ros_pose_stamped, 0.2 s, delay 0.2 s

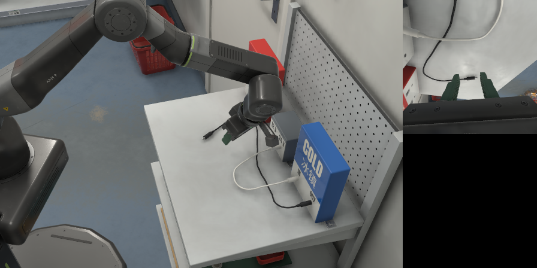R 255 -581 887, 26 33 -91, -79 61 -1, 40. Base. Camera -617 -669 1790, 68 14 -72, 20 -98 0
pose: {position: {x: 0.2551, y: -0.5814, z: 0.8870}, orientation: {x: -0.433, y: 0.875, z: 0.093, w: 0.194}}
gripper: {position: 0.0402}
base: {forward: 0.0000, left: 0.0000, turn_left: 0.000}

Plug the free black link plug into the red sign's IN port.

pose: {position: {x: 0.2964, y: -0.5456, z: 0.8774}, orientation: {x: -0.639, y: 0.737, z: 0.142, w: 0.165}}
base: {forward: 0.0001, left: -0.0002, turn_left: 0.000}
